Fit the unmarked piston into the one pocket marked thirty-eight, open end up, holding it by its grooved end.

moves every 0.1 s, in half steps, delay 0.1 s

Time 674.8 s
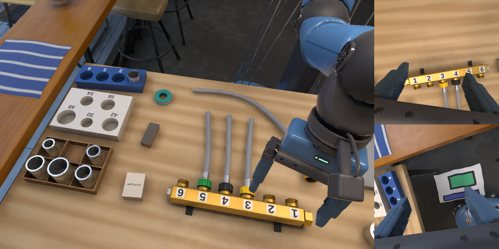C555 R451602460473595485524522595094e531580503 L537602283484595473412499548094e566580368

hold
L494500508498502501500
L485502521498506501500
L471506539497510503500
L457506557493514504500
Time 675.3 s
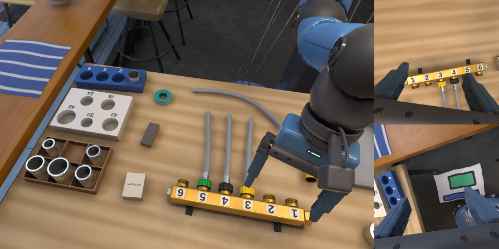C555 R451602460473595485524522595094e531580503 L534603287482594472414499552094e566583372

L447508572493518504500
L439508581493522506500
L436510584493524506500
L436512584495524505500
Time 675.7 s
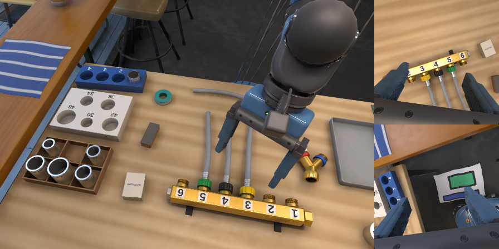C555 R451602460473595485524522595094e531580503 L523604302475592470422499563094e565588382

L438512585495526505500
L436512586495526505500
L436510586497526505500
L437510588497526505494
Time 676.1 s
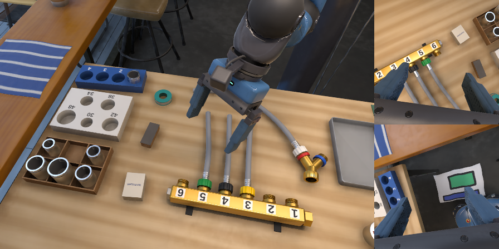C555 R451602460473595485524522595094e531580503 L508607320466590472436500576094e565593394

L437512588497526505500
L438512585497526505485
L438510585499528502500
L437510588499528502484
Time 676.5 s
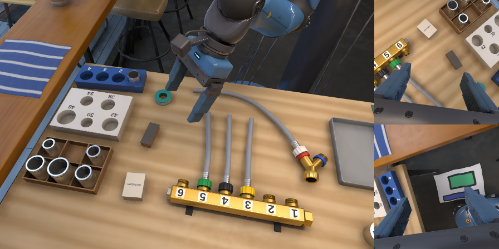C555 R451602460473595485524522595094e531580503 L492610342458588478455501589079e565596405

L437510588499528504500
L439512587501528504492
L439512587501526502500
L439514587501526502497
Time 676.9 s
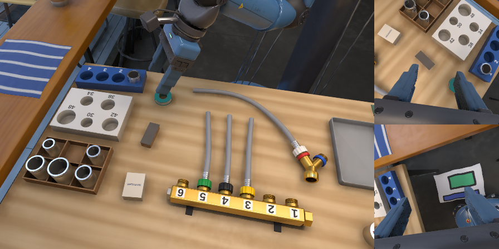C555 R451602460473595485524522595094e531580503 L480612358453587486472500596063e565597409

L439518587501526502500
L441524587501526502500
L443530582501524502500
L448538574501520502500
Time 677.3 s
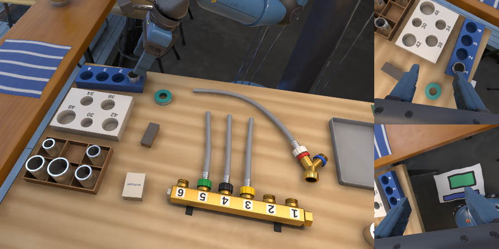C555 R451602460473595485524522595094e531580503 L465618380451587496493501600060e561597413

L458546559501516502500
L470550543501512502500
L484544525
L494532510500502500500
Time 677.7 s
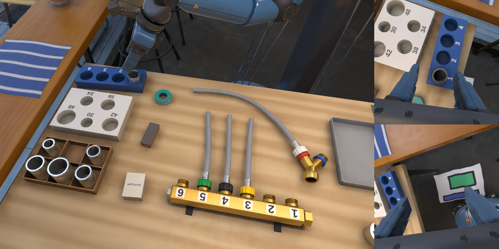C555 R451602460473595485524522595094e531580503 L458627390450587500502501600060e560597415

L499518502
L500508500
hold
hold
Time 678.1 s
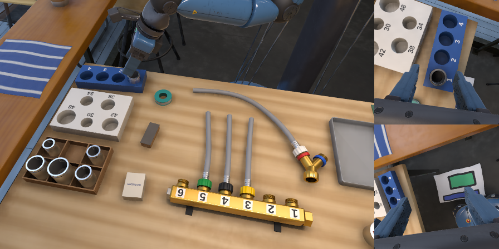C555 R451602460473595485524522595094e531580503 L457631390450587500502501600060e560597415

L500500500
L501510504
L500522508502502499495
L501534510
L500538508501500502492
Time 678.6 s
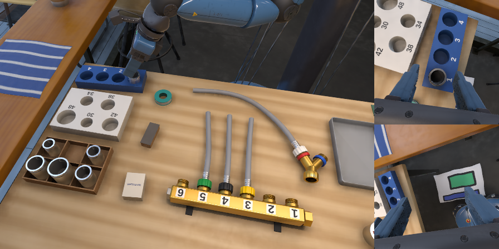C555 R451602460473595485524522595094e531580503 L457633391450587501503500600060e561597415

L502538506
L501532502
L500524500
L502516499
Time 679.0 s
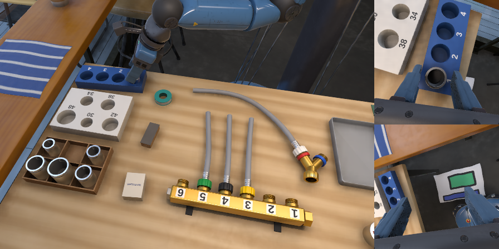C555 R451602460473595485524522595094e531580503 L457641392450586502503500600052e562597416

L502508499
hold
hold
L501498502500500500474
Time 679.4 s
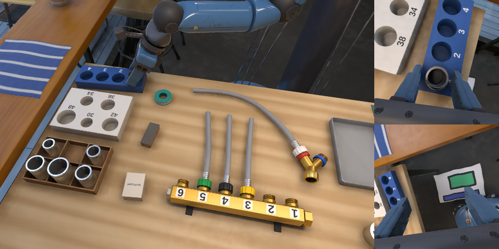C555 R451602460473595485524522595094e531580503 L457644392450586502503500600052e563597416

hold
L500500500
hold
hold
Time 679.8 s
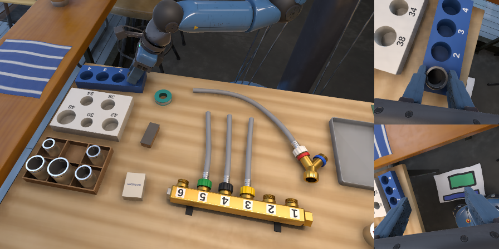C555 R451602460473595485524522595094e531580503 L457644392450586502503500600037e563597416

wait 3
L500494500
L500484500
L500472500
L500464500
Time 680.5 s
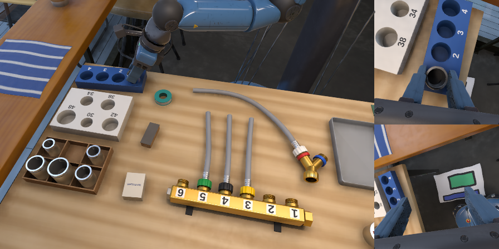C555 R451602460473595485524522595094e531580503 L457641392450586502503500600037e563597416

L500458500
L499456496
L489462482500496500500
L476470463500494500500
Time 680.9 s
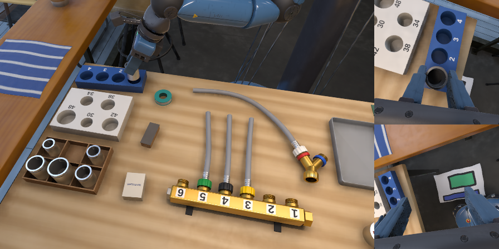C555 R451602460473595485524522595094e531580503 L457633391450586501502500600037e561597416

L464482443500492500500
L458494430500490500500
L456498429500490500500
L459502432498490501500
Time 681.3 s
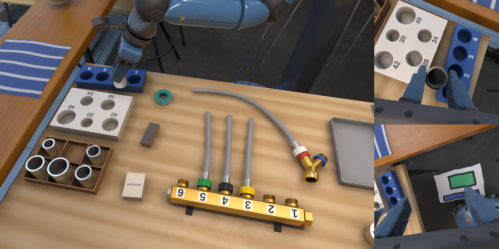C555 R451602460473595485524522595094e531580503 L449630378450587498496499600037e552594411

L466510445498492501500
R502498501 L476516459500492500500
L487518475
L495516489
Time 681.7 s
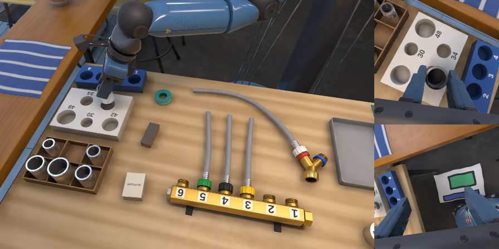C555 R451602460473595485524522595094e531580503 L442634367450587495489499599037e543589404

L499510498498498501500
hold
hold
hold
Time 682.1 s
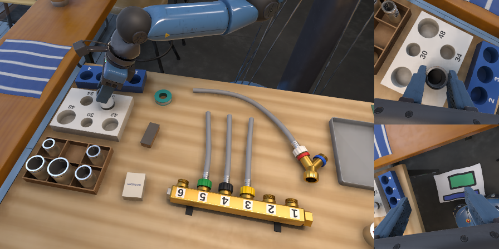C555 R451602460473595485524522595094e531580503 L441635366450587494488500599037e543589404

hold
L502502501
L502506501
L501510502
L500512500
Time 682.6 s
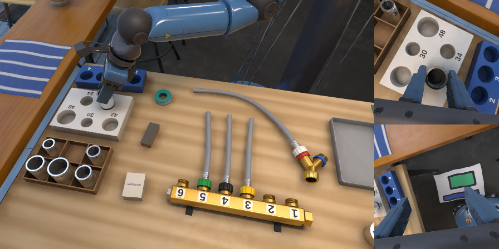C555 R451602460473595485524522595094e531580503 L442637367450587494489500599037e543589404

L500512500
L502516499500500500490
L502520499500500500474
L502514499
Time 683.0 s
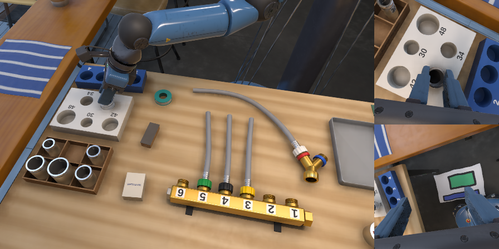C555 R451602460473595485524522595094e531580503 L442640366450587494489500599026e543589404

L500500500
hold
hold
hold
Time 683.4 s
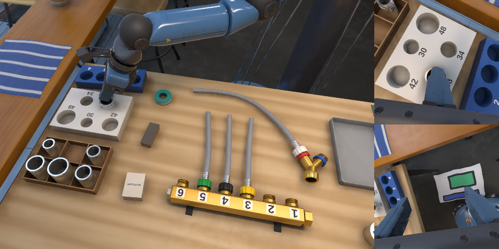C555 R451602460473595485524522595094e531580503 L441640366450587494489500599000e543589404

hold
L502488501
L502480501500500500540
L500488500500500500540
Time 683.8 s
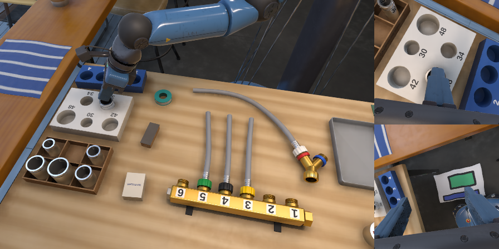C555 R451601460473595485524522595094e531580503 L442638367450587494489500599000e543589404

L500498500500500500540
L500500500500500500540
L500498500500500500533
hold
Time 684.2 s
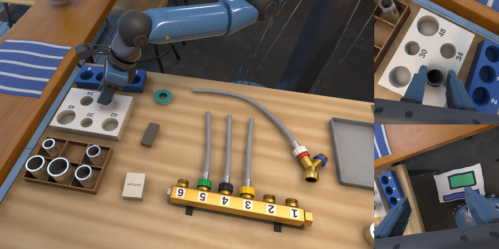C555 R451602460473595485524522595094e531580503 L441638366450587494489500599049e543589404

hold
hold
L500500500
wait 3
L500514500500500500496
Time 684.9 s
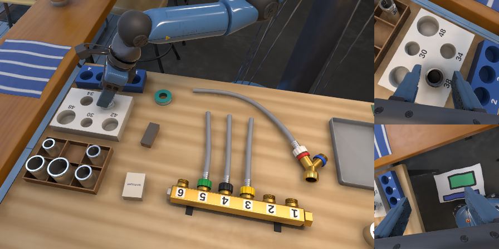C555 R451602460473595485524522595094e531580503 L441638366450587494489500599054e543589404

L500528500
L502528501
L502518499
L500510500
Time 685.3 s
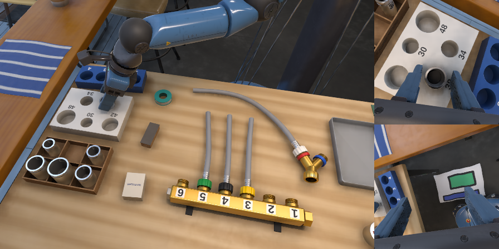C555 R451602460473595485524522595094e531580503 L442643366450587494489500599050e543589404

hold
hold
L502498499500500500476
hold
